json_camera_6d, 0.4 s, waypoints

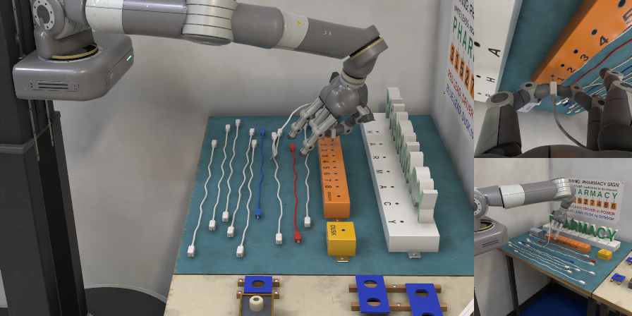R 236 -58 1919, -19 70 69, -88 18 -43, 6, tips 0 -16 157, 30 95 176, 0 13 159, -30 95 176. Base. Camera 1660, -3 -90 -44
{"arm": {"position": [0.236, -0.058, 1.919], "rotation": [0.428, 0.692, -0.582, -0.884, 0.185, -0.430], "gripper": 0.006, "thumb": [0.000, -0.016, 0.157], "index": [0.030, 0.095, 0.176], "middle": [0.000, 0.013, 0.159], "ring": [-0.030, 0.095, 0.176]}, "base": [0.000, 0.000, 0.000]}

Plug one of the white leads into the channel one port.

{"arm": {"position": [0.236, -0.047, 1.925], "rotation": [0.419, 0.729, -0.542, -0.883, 0.186, -0.432], "gripper": 0.000, "thumb": [0.000, -0.001, 0.147], "index": [0.030, 0.095, 0.176], "middle": [0.000, -0.012, 0.143], "ring": [-0.030, 0.095, 0.176]}, "base": [0.000, 0.000, 0.000]}
